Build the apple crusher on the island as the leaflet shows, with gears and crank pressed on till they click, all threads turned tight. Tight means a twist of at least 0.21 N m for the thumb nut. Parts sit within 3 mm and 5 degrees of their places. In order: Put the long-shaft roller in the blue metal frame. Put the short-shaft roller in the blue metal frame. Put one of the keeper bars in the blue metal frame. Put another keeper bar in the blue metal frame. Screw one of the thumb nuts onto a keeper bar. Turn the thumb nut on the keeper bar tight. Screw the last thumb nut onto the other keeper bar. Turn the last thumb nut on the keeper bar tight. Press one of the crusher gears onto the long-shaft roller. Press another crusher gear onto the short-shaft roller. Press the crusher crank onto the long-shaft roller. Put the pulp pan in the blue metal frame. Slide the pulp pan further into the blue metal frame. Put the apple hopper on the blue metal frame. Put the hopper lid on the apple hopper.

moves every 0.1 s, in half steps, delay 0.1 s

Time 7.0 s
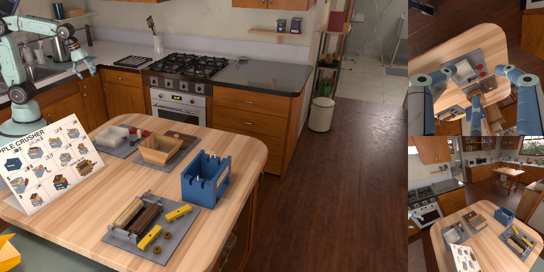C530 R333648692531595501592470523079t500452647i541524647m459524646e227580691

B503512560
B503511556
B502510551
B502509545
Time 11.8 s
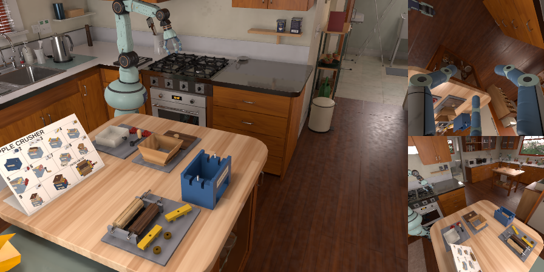C530 R449648809528595487593470479079t500452647i541524647m459524646e354580857

B514506491
B509504495
hold
B502500500
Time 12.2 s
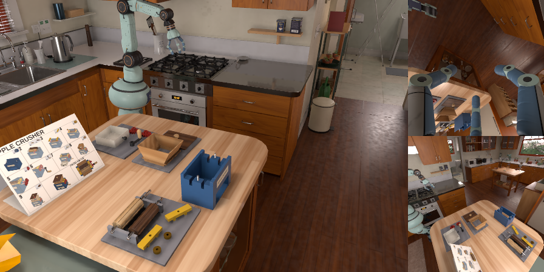C530 R453648809528595487592470476079t500452647i541524647m459524646e358580859

B505498500
B510496499
B515495498
B520494498
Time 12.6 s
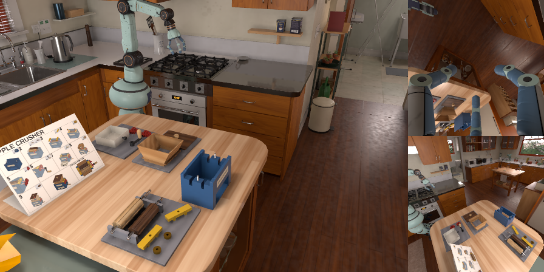C530 R455648808528595487592469476079t500452647i541524647m459524646e362580857

B524493497
B527491497
B530489497
B534488496
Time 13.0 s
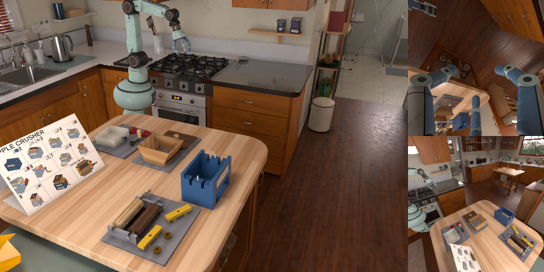C530 R465648804528595486592469476079t500452647i541524647m459524646e373580853

B539487495
B542486495
B545485495
B548484495
